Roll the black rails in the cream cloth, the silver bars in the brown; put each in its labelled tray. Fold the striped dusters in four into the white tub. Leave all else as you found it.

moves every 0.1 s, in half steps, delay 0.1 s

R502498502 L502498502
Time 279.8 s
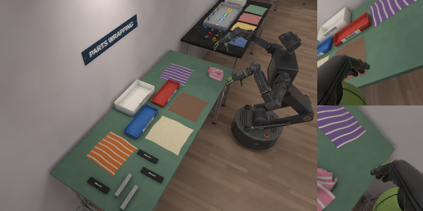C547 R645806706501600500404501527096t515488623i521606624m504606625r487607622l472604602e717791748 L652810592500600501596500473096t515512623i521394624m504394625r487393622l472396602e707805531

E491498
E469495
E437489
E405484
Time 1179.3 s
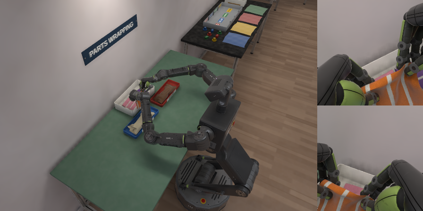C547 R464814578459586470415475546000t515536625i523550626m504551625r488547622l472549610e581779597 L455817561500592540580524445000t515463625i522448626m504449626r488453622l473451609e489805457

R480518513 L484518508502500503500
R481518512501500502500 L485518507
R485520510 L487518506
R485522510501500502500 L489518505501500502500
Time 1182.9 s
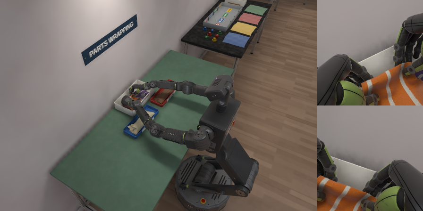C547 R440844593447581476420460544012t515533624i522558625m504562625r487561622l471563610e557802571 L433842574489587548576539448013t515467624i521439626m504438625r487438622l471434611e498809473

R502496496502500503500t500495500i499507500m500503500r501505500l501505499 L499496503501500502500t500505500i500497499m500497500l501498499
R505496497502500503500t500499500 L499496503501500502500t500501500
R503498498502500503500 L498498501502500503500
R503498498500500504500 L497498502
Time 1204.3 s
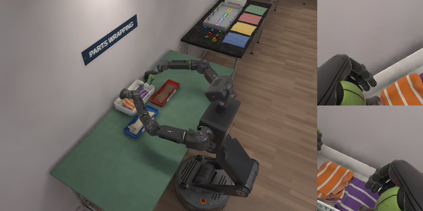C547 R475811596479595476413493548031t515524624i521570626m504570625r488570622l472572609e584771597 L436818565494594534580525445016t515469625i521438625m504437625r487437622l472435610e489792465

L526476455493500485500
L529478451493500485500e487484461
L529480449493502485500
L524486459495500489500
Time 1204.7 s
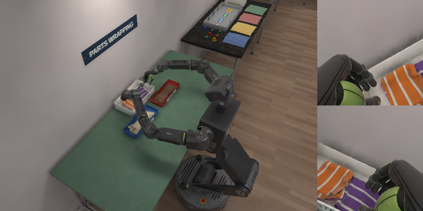C547 R475811596479595476413493548031t515524624i521570626m504570625r488570622l472572609e584771597 L442813556504596529581514444016t515469625i521438625m504437625r487437622l472435610e486790457

L517492471497500492500
L509496485
hold
L503498498499500498500
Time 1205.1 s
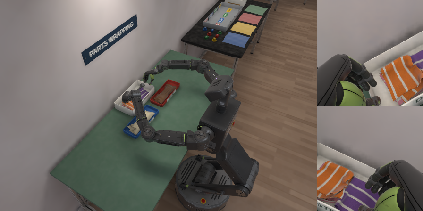C547 R475811596479595476413493548031t515524624i521570626m504570625r488570622l472572609e584771597 L446811549510596527582508443016t515469625i521438625m504437625r487437622l472435610e485789451

hold
L502496499
hold
L502498499
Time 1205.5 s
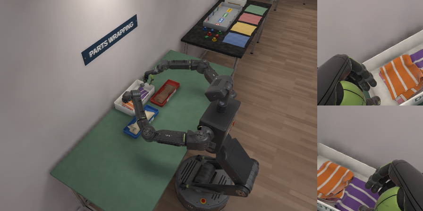C547 R475811596479595476413493548031t515524624i521570626m504570625r488570622l472572609e584771597 L446811549511596527582507443016t515469625i521438625m504437625r487437622l472435610e485789451

hold
L500500500
L501500502
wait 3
R500498496504494500500t500502500i500498500r500496500l500496500
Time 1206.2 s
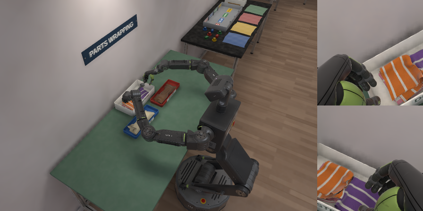C547 R475811596479595476413493548031t515524624i521570626m504570625r488570622l472572609e584771597 L446812550511596527582507443016t515469625i521438625m504437625r487437622l472435610e485789452

R496498493508488502500t500508499i500495499m500498500
R491500489513480501500t500503500i500498500m500499500
R488502489515476502500t501508498i500496499m500497499
R487504487517474504500t500501500i501500500m500499500
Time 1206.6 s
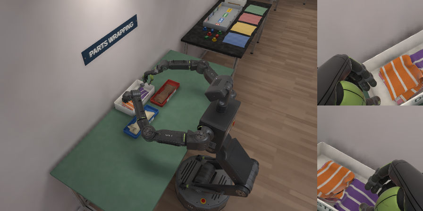C547 R474812595480596480409489540024t515529624i521567625m504569625r488567622l472569609e583771597 L446812549511596527582507443016t515469625i521438625m504437625r487437622l472435610e485789452

R487504487517474504500t500506498i500496499m500498499
R489504486517476504500t500498500i500500501m500501500
R488504489518476503500t500505499i500497500m500499500e482504490
R488504489517474501500t501510498i500494499m500497500e483502487
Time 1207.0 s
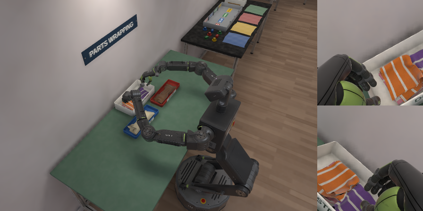C547 R471813593481598489403483520018t515533623i521565625m504567624r488566622l472568609e580774596 L446812549511596527582507443016t515469625i521438625m504437625r487437622l472435610e485789452

R488504489515474502500t500498501i500499500m500500501
R487506487517474504500t499492502i500503501m500499501
R487508487517476504500i500505501
R488510489517476504500
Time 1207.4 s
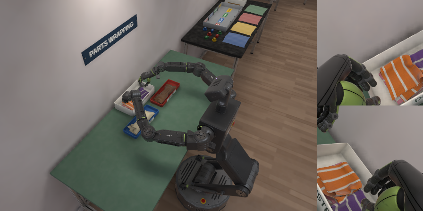C547 R468815591481598497402481497016t515533623i521563625m504567625r488566622l472568609e577775594 L446812549511596527582507443016t515469625i521438625m504437625r487437622l472435610e485789452

R488510489518476505500
R488510489518476505500
R486512490519476504500
R485514488519476504500
